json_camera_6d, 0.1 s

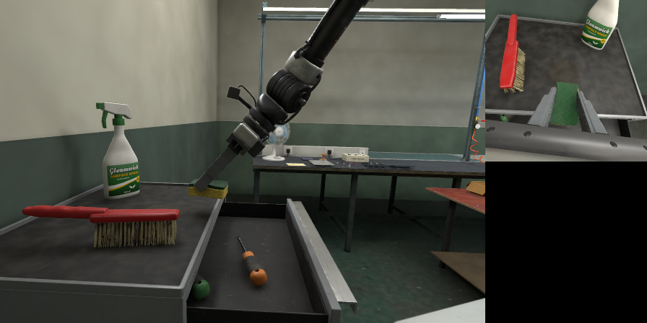R -88 47 596, -67 71 21, 13 -17 98, 42. Camera 313, 2 -99 -17
{"arm": {"position": [-0.088, 0.047, 0.596], "rotation": [-0.729, -0.684, -0.022, 0.126, -0.165, 0.978], "gripper": 0.042}}

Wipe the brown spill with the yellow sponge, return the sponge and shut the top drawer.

{"arm": {"position": [-0.029, 0.052, 0.635], "rotation": [-0.731, -0.682, -0.021, 0.125, -0.163, 0.979], "gripper": 0.041}}
